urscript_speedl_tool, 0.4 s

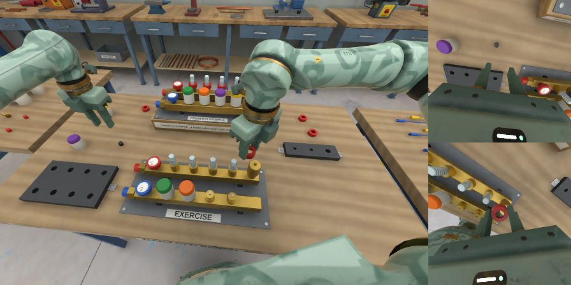R 91 337 257, 1 100 0, 77 0 63, 34. L -355 357 383, -1 100 0, 99 1 -17, 37. Base. Head -14 50. Camera 1381, 0 77 64, 100 0 0

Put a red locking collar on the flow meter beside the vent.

speedl(in_tool([0.042, -0.067, 0.034, 0.00, 0.00, 0.00]), a=5) # right
rq_move(197) # right
speedl(in_tool([0.000, 0.000, 0.000, 0.00, 0.00, 0.00]), a=5) # left
rq_move(170) # left
set_base([0.000, 0.000, 0.000])
set_head([0.00, 0.00])
